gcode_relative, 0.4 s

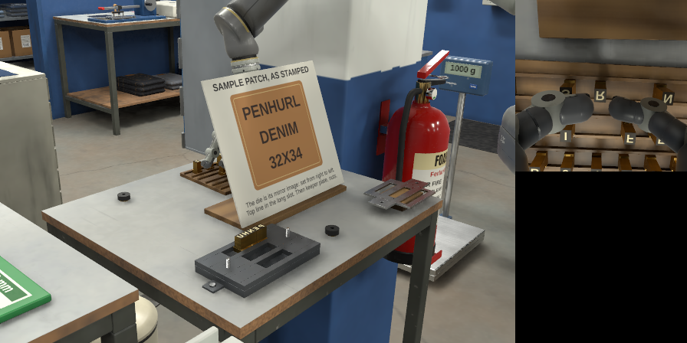R 551 -384 51, -19 15 -97, 62 79 0, 12, tips 0 -19 158, 30 124 157, 0 17 160, -30 122 159. Base. Camera 418 760 446, 11 -93 -35, -99 -12 1

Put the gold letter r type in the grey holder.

G91 G1 X-1.2 Y1.3 Z-5.6 A0.0 B0.0 C0.0 S12.7
